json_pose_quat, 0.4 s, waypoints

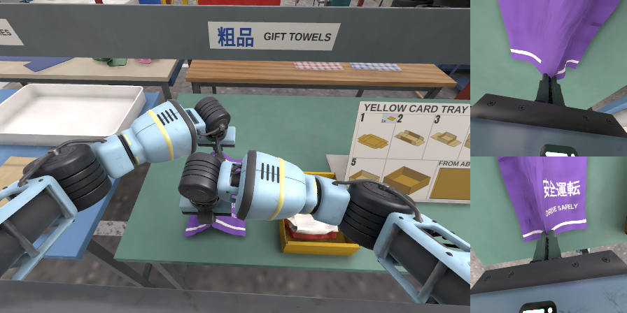R 392 79 873, 11 1 -99, 1 -100 -1, 3. L 633 82 875, 32 1 -95, -1 100 0, 3. Base. Camera 143 4 1396, 66 3 -75, 5 -100 0
{"right": {"position": [0.392, 0.079, 0.873], "rotation": [0.003, -0.999, -0.005, -0.053], "gripper": 0.003}, "left": {"position": [0.633, 0.082, 0.875], "rotation": [0.165, -0.005, 0.986, 0.003], "gripper": 0.003}, "base": [0.000, 0.000, 0.000]}

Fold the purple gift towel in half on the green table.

{"right": {"position": [0.378, 0.104, 0.910], "rotation": [0.003, -0.999, -0.004, -0.053], "gripper": 0.006}, "left": {"position": [0.620, 0.107, 0.911], "rotation": [0.156, -0.006, 0.988, 0.003], "gripper": 0.005}}
